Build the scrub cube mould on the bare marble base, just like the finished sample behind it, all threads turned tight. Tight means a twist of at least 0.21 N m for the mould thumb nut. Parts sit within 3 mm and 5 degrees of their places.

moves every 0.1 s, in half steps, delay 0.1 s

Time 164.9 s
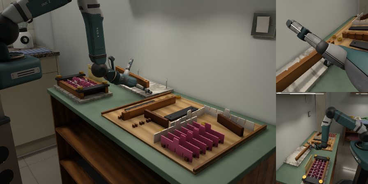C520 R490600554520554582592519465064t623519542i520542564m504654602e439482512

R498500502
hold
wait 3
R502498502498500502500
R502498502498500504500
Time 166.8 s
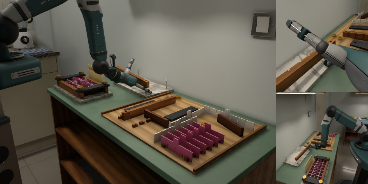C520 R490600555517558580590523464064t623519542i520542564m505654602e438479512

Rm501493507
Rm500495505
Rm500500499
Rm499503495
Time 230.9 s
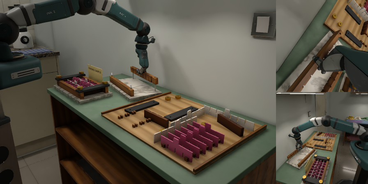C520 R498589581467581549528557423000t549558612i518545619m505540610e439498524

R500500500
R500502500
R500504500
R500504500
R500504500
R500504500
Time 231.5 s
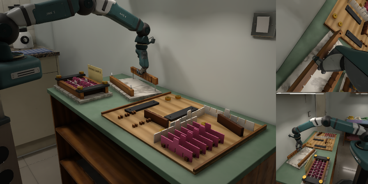C520 R498590581467581549528558423000t549558612i518545619m505540610e439499524

hold
hold
R498502500
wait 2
R500502500
R502504500
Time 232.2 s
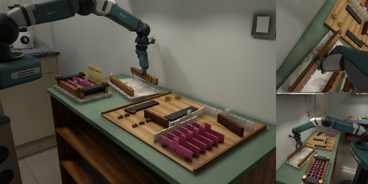C520 R498590581467581549528558423000t549558612i518545619m505540610e439499524

R502508500
R502508500
R502508500
R502508500
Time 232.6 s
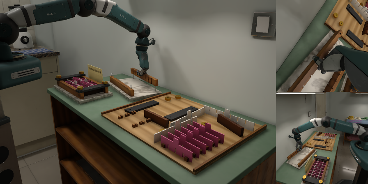C520 R499592581467581548528557423000t549558612i518545619m505540610e440501524

R502510500
R500510500
R500510500
R500512500
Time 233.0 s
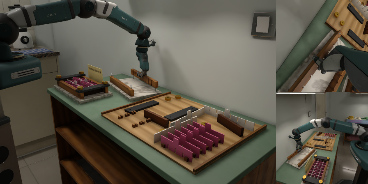C520 R499594581467581548528557423000t549558612i518545619m505540610e440502524

R500512500
R500510500
R500510500
R500510500
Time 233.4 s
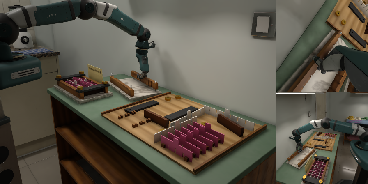C520 R499596581467581548528557423000t549558612i518545619m505540610e440504525

R500510500
R500512500
R500512500
R500510500
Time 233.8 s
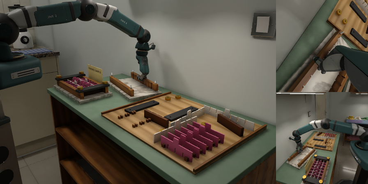C520 R499599581467581548528557423000t549558612i518545619m505540610e440506525

R500510500
R500510500
hold
hold
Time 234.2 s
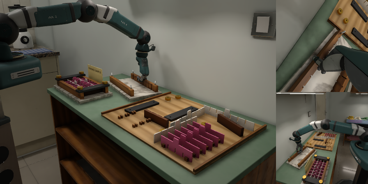C520 R499600581467581549528558423000t549558612i519543619m505540610e440506525

Rt513484503i500501500
Rt515474505
Rt516468504i500501501
R502504500t513489497i500501501
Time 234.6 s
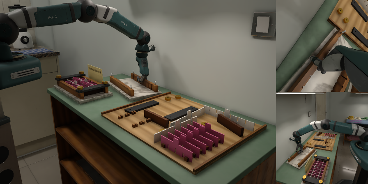C520 R499601581467581549528557423000t561540616i519543618m505540610e440507525

Rt509509492
Rt504517493
Rt500514496
Rt498508498
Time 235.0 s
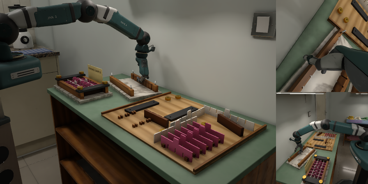C520 R499601581467581549528557423000t571544610i519543619m505540610e440507525

hold
hold
R500494500
R500486500
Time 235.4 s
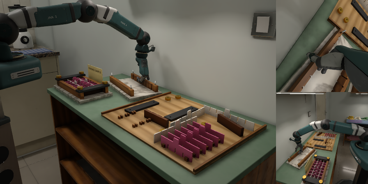C520 R498601581467581549528557423000t569549608i519544619m505540610e440506525

R500478500
R500480498t499500501
R500488498t496500503
R500494500t493500503
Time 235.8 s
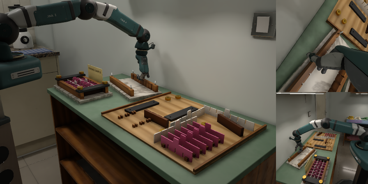C520 R499597580467581549528558423000t568549609i519544619m505540610e440503525

Rt493501503
Rt495501502
Rt493500503i501498498
Ri501498497
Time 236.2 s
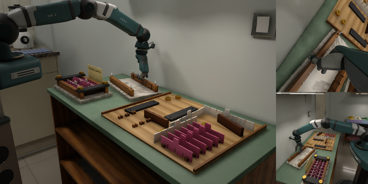C520 R498597581467581549528558423000t560550613i519543618m505540610e440503525

hold
Rt499500500
hold
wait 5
R498480498500498500500
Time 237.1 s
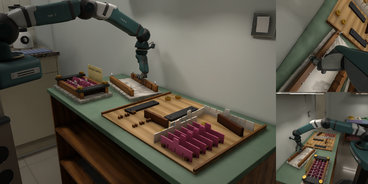C520 R498597581467581549528557423000t556550614i520542616m505540610e440503525

R500458492500494500500
R508442474502478502500
R513440453506460502500
R520458435508446502500
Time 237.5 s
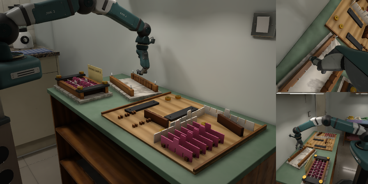C520 R499588577461580546536559427000t556550614i520542616m505540610e440498523

R521480425508440504500
R519496423508436504500
R519500425508434502500
R517500425508434502500
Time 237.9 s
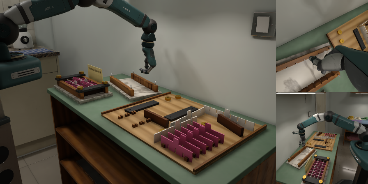C520 R503584559441577526564564457000t556550614i520542616m505540610e443490513

R517500423508434502500
R517500425508436500500
R517500425508436500500
R515500425506434500500
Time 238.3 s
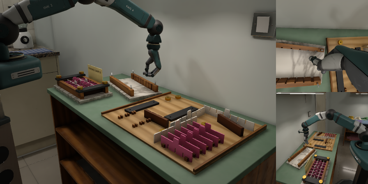C520 R506584542434575501575566493000t556550614i520542616m505540610e446487506

R515500425506434500500
R515500425506434500500
R513498425506434500500
R511498425506434500500
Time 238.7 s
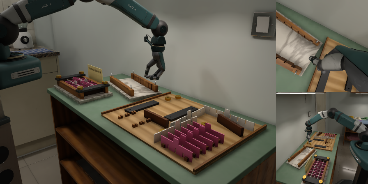C520 R509584525440576474569565531000t556550614i520542616m505540610e448486499

R511498425506434498500
R511500425504434498500
R511500425504434500500
R511500423504434500500
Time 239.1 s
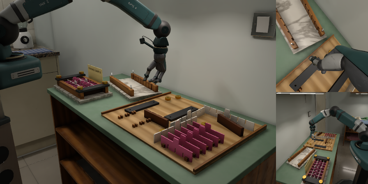C520 R512584508459578452547563562000t556550614i520542616m505540610e448482493

R511500421504434498500
R509498422504436498500
R509498420502434498500
R509500420502434498500
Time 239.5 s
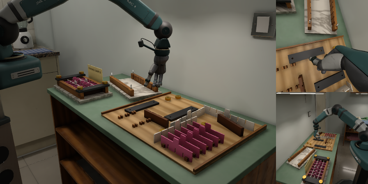C520 R515584491486579441514561578000t556550614i520542616m505540610e448479486

R509498420502434498500
R509498418502434498500
R509504418502436498500
R509520424500440498500
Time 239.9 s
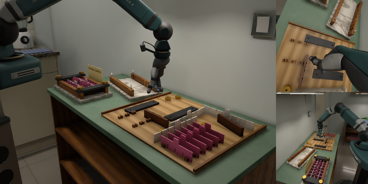C520 R518584474516580442478560577000t556550614i520542616m505540610e447476478

R506538434500446500500
R505546456500464500500
R501542480500484500500
R500524496
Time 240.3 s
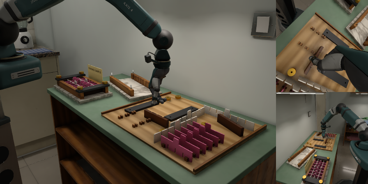C520 R520592465531580449458560568000t556550614i520542616m505540610e449479473

R500508500
hold
hold
R498518502
R498536502
